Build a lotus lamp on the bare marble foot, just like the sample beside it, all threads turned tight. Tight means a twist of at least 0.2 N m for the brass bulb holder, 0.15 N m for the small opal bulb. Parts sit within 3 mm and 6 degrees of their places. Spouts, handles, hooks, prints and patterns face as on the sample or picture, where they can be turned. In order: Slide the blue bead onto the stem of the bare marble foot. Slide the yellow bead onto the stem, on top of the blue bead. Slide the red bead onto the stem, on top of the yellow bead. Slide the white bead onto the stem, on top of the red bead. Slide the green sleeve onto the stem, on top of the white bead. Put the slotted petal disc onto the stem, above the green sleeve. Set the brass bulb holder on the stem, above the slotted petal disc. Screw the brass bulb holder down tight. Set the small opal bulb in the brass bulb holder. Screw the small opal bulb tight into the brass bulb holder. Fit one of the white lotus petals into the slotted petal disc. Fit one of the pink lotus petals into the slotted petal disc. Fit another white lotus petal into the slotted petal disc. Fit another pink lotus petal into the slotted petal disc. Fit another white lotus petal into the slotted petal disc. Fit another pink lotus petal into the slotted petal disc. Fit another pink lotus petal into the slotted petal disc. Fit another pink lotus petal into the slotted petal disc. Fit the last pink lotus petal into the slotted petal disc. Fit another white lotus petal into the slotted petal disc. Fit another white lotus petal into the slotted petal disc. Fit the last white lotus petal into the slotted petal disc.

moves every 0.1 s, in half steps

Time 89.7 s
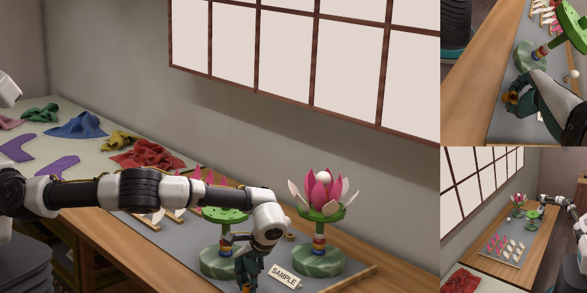C519 R520713602507598484458518589024t516527624i524566625m506566626r490540562l479540556e454639582

R491424507502504500500m500492497r500500497l501501498
R490396515502508502500r500500497l500500498
R488382524502510502500t501516496i499492498m500491496l500500498
R486378534502512502500t501518495i499491498m500490496r500501497l500500498
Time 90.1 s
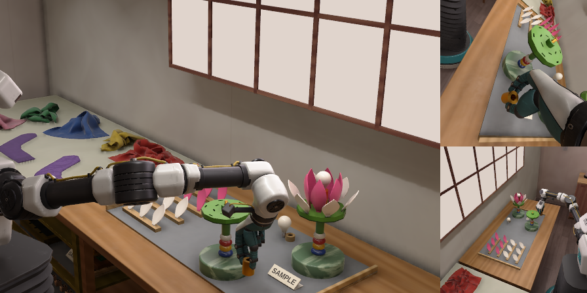C519 R519694605505599485462516591024t515526624i524565625m506566625r490540559l479540553e452633580

R481382542502512500500t501519494i499491497l500501498
R478386547500514500500m500490496
R473392556500512498500r500501499l500501499
R469400568498512498500l500501499
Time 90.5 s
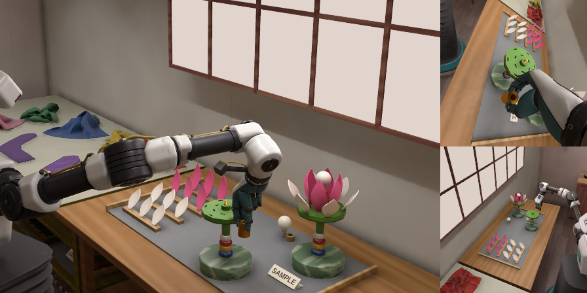C519 R516673616505599484470516594024t515527624i524565625m506566625r490541557l478541551e448622582

R463414581500512498500
R459428591500512498500m500489496r499501499
R456450596502512498500
R457468594500510500500
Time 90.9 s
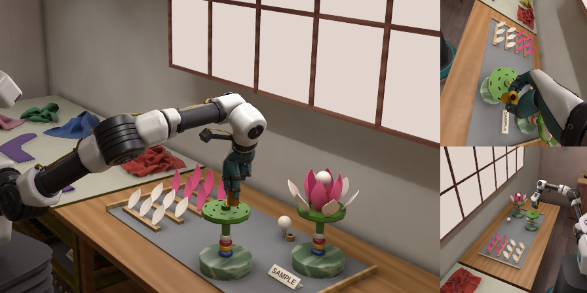C519 R509661633504599484478517596024t515527624i524565625m507566625r490542556l478542551e443610587

R463490577500508500500
R475504555500508500500
R486508526
R493502509500502500500
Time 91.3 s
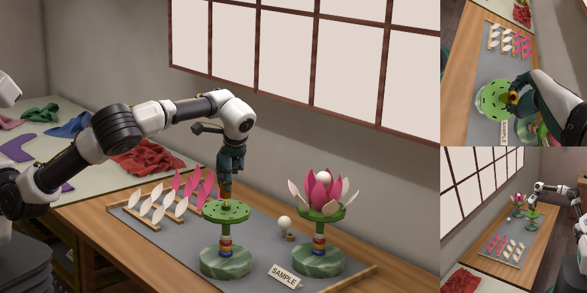C519 R505661643503598483482518597024t515527624i524565625m507566625r490542556l478542551e440606592

hold
R496496499
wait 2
R498500500
R498504500502500500500
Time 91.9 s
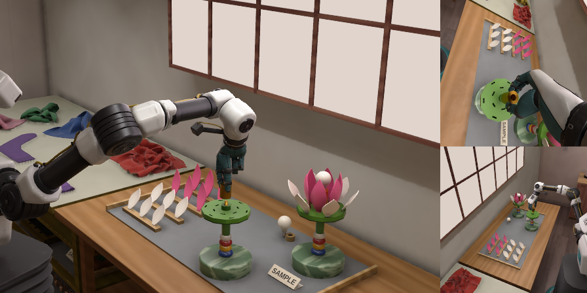C519 R505662643503598483482518597024t515527624i524565625m507566625r490542556l478542551e440606592

R496508499509500495500
R494510497513500492500
R494512497511500492500
R496512497505502495500
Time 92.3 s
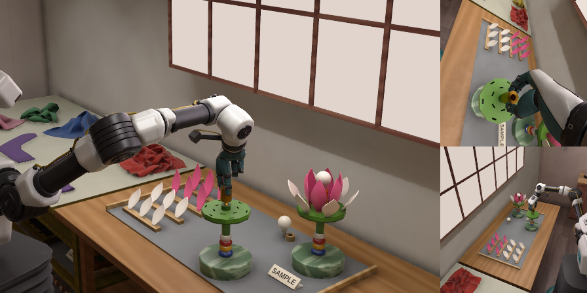C519 R505664643507599489483512598024t515527624i524565625m507566625r490542556l478542551e441610584

R496508501500512498500
R496502501500526500500
R496498499500542500500
R498498498500552500500t503519495i498492498m499489495r500501500
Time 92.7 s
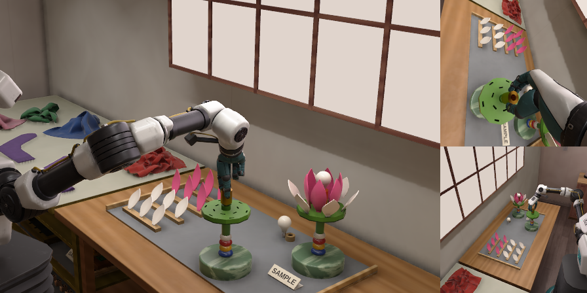C519 R505666643506599488498512599024t514527624i524565625m507566625r490542556l478542551e441613578

R498496498500556500500
R498496500500556500500
R498496500500560500500
R498496500500566500500
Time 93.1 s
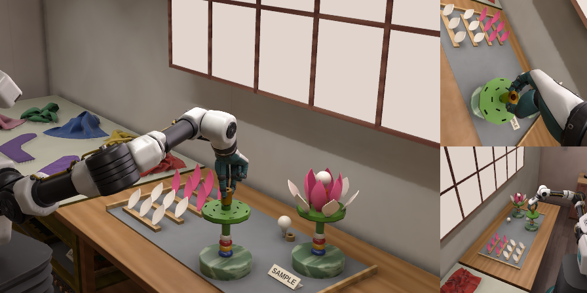C519 R505666643501599487536512593024t515527624i524565625m506566625r490543556l478542551e442623570

R498496500500574500500
R498496500500582500500
R498496498500592500500
R496496497498600500500
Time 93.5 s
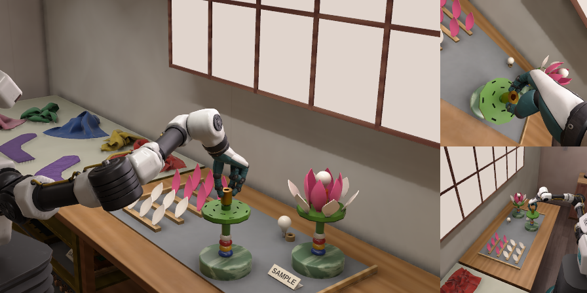C519 R505666643494599489578512561024t515527624i524565625m506566625r490543556l478542551e443628567

R496496497498606500500
R496496497498610500500
R496498497500612500500
R497498495500610500500
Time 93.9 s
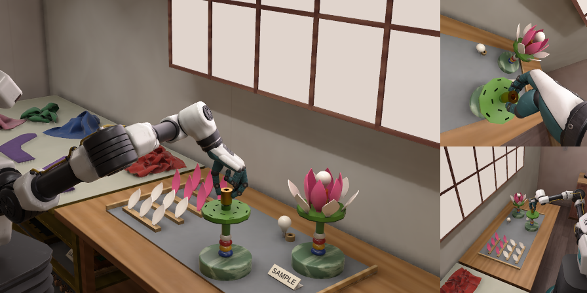C519 R505666643488599495599512494024t515527624i524566625m506566625r490543556l478542551e439611579

R497498495500610500500
R497498495500610500500
R494496497500596500500
R494496497500576500500
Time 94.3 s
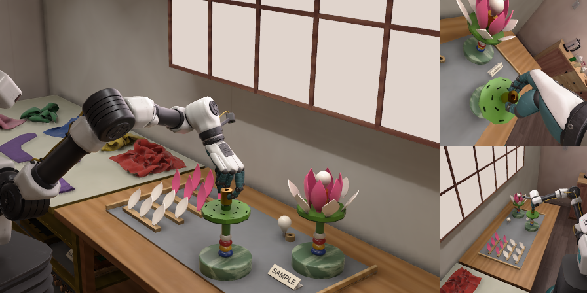C519 R505666643488599504571512431024t516527624i524566625m506566625r490543556l478542551e435599600

R496496499500546500500
R496496499498520500500
hold
hold
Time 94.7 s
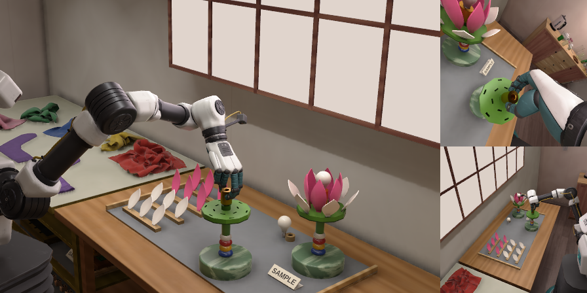C519 R505666643489599506555511418024t516527624i524566625m506566625r490543556l478542551e435598606

R496496499500500500500t500512497i499494498m500492497
R496496499502496500500t500503500i500498500m500498500
R496496499504478503500t500498500i500502500m500501500
R496496499506454503500t500496500i500504500m500503500
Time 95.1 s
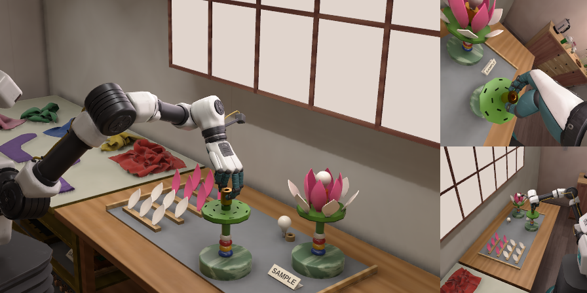C519 R505666643487599507563513423027t516525625i524567625m506567626r490543556l478542551e435598605

R498498500509424507500t500494500i500507500m500507500r500500501l500500501
R500498500511400510500t499491500i500510500m500511500r500498503l501498503
R502498502510390514500t499494500i500507500m500508500r500498506l501497504
R499498504508388513500i500503500m500504500r500499504l500499503
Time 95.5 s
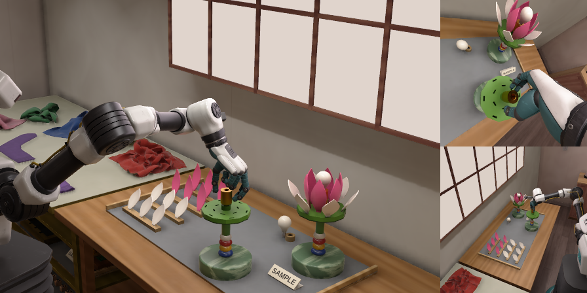C519 R505666643477597501595523478045t515517624i524577625m506577625r490541560l479540554e437604588

R499498504504394513500r500500503l500499502
R497498504502400512500r500500502l500500502
R497498504500406514500r500500502
R497498506498408514500r500500502l501500502
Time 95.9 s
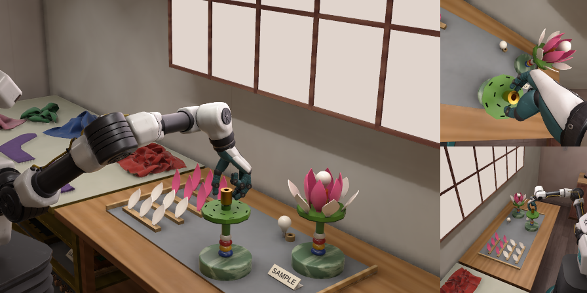C519 R505666643472595484585532541045t515517624i524576625m506577626r490541563l478540556e439608583

R495498505494410511500r500500502
R495498505493410509500r500500502l500500502
R493498503493408509500r500500502l500500502
R491496503495404505500
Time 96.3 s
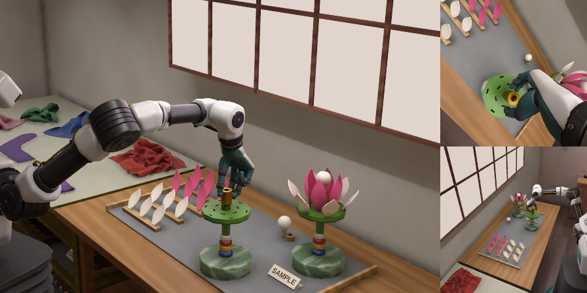C519 R505667644481592465545540580045t515517624i524576625m506577626r490541565l478539559e439604593

R490496500498398502500r500499501
R490496498500394500500
R490496498500390500500
R490496498500386500500
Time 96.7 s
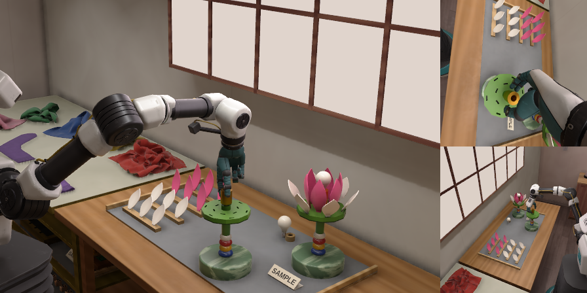C519 R505667644509592461481540589045t515517624i524576625m506577626r490540566l478539559e440603601

R488496496500384500500
R489498494500384500500
R491498493500382500500
R493496491500382500500
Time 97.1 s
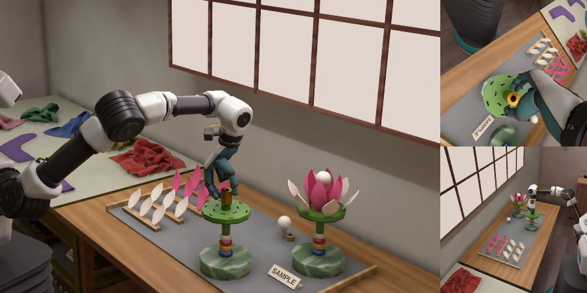C519 R505667643534591478423540549045t515517624i524576625m506577626r490540566l478539559e440602607

R495496491500382500500
R495496491500382500500
R495496491500382500500
R497496491500390500500
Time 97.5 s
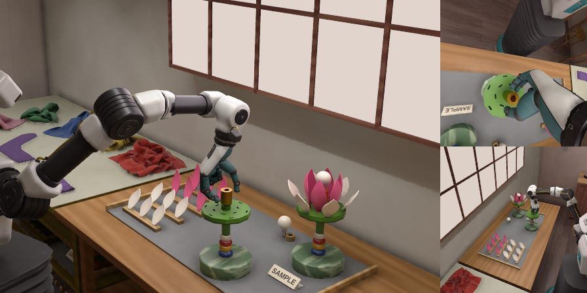C519 R505667643539591509411540480045t515517624i524576625m506577626r490540566l478539559e439602609

R499496494500410500500
R499498496500438500500
R498498500500470500500
hold
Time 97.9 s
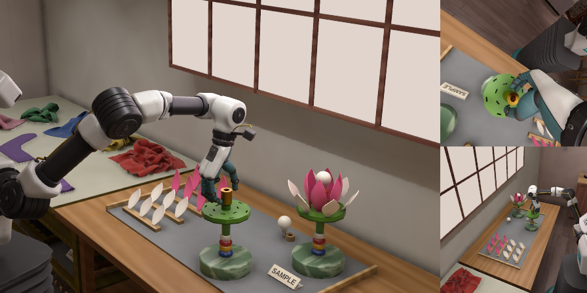C519 R505667643533591523424540449045t515517624i524576625m506577626r490540566l478539559e439601607

hold
R496496499
Rt500504500i500496500m500496500
Rt500505500i500495500m500495500
Rt500505500i500495500m500495500
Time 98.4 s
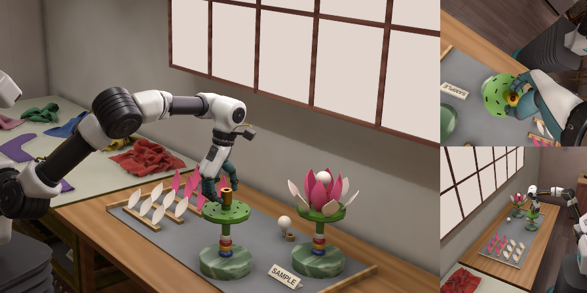C519 R505667643533591523424540449038t515520624i524572625m506573626r490540566l478539559e439601608

R496498499500516500500t500504500i500495500m500494500
R496500501500540500500t500504500i500495500m500494500
R495500503500570500500t500504500i500495500m500494500
R495498505500594498500t500501500i500499500m500499500
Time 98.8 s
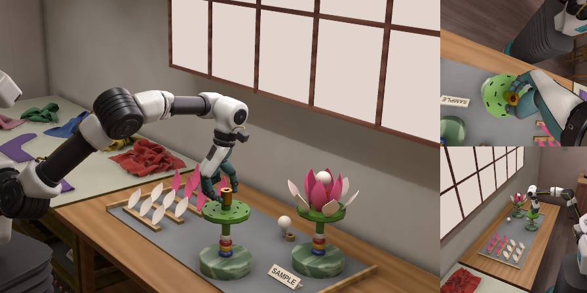C519 R504667643539592511412540476031t514522625i524568626m506569626r490540566l478539559e439601609

R497498508500610498500t501509498i499496499m500496498r500500499l501500499
R499498508500614500500t502517496i499493498m500492497r500500497l501500497
R499498506500614500500t502521494i498490497m500490496
R501496506500614500500t502519495r500500497
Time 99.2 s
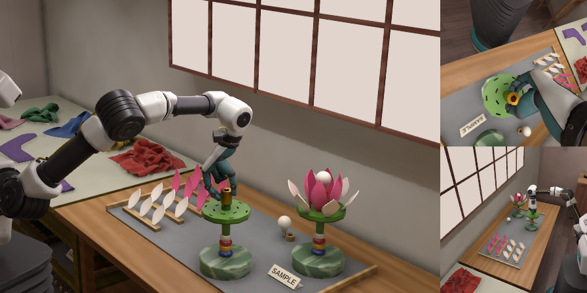C519 R505667643535592480420540544029t515524624i524567625m506569625r490540563l479539557e440603609

R501496504500616498500t502520495i498490498m499488496r500500497l501500498
R503496505500614498500t502518495i499492498m499489496l501501498
R504496503498616498500t502515496m500490497r500500497l500501498
R504496501498616500500t502517496i499491498m500489497r500500497l500500498
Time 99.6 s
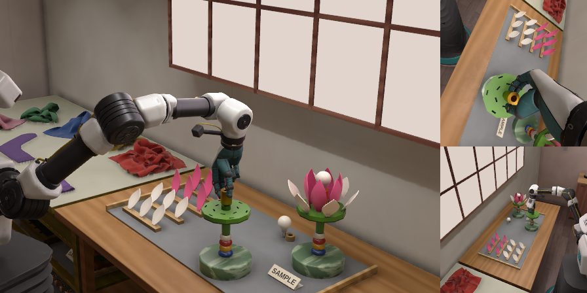C519 R505667644511591461473540588029t515524624i524567625m506569625r490540560l479540554e440603604

R504496499498614500500t502515496i499492498m500490497l500500498
R505496497500610498500t502518495m500489496r500501497l500501498
R503496496498608498500t502520495i498491498m500488496l500501498
R503496494498606500500
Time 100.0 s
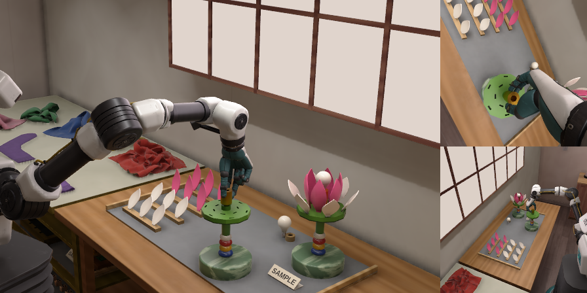C519 R505667644482592464540540583028t515525624i524567625m506569626r490541557l478541552e440604596

R501498494498606500500t502519495r500501499l500501499
R501498494498604500500i498490497
R499498492498606502500
R497496491498608502500t501517495i499491497r499502499
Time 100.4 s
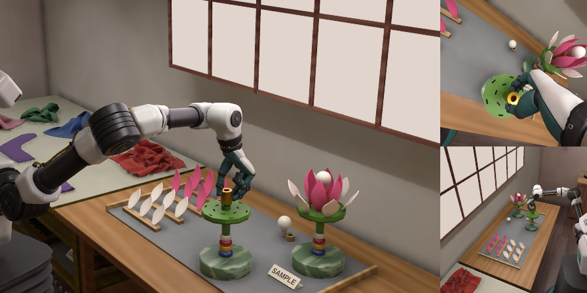C519 R506667643463592484584540537028t515525624i524567625m506569626r490541556l478542551e440605590

R495496491498610502500t501514496i499492498m500490496
R495498491500612502500t501517496i499491498m500489496
R493496491500614502500t502519495m499488496
R491496491500616502500i498491498
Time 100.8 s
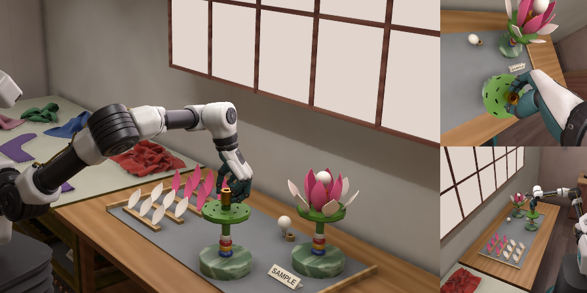C519 R506667643462592514587540470028t515525624i524567625m506569626r490543556l478542551e439605589

R491496493500616502500
R489498492500616502500t501519495
R489498494500614502500i499490497
R486496496500616502500
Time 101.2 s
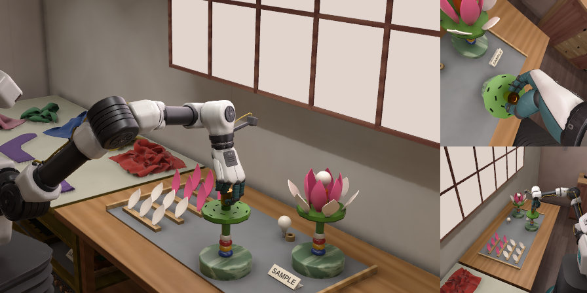C519 R505667643483592536541540418028t516525624i524567625m506569625r490543556l478542551e438602594

R486496498502616502500
R486496498502616502500
R488496500502608502500
R489496502502590500500
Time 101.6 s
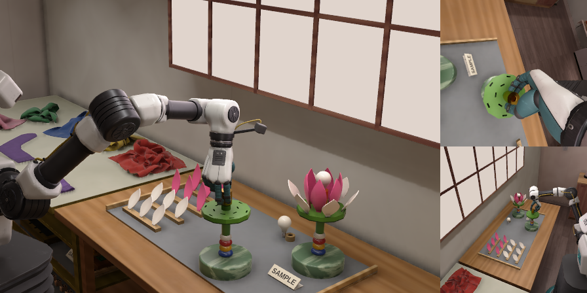C519 R505667643512592538474540412028t516525624i524567625m506568625r490543556l478542551e438600602

R491496503502564500500
R494496501502534500500
Rt499519495
hold
